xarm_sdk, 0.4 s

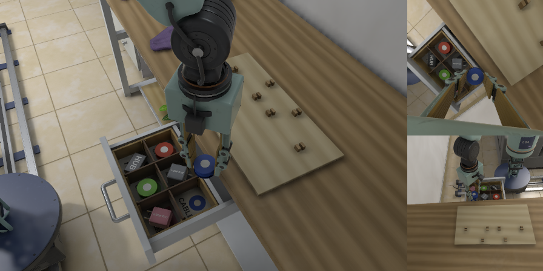R 690 -495 160, 1 0 -100, 67 -74 1, 53. Base. Camera 495 -850 755, 30 55 -78, 88 -47 0
arm.set_servo_cartesian([690.1, -494.8, 159.8, 179.7, -0.8, 42.4])
arm.set_gripper_position(254)
base.move(0.0, 0.0, 0.0)

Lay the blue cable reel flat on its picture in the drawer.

arm.set_servo_cartesian([646.5, -511.6, 106.4, 179.8, -0.1, 41.6])
arm.set_gripper_position(239)
base.move(0.0, -0.1, 0.0)
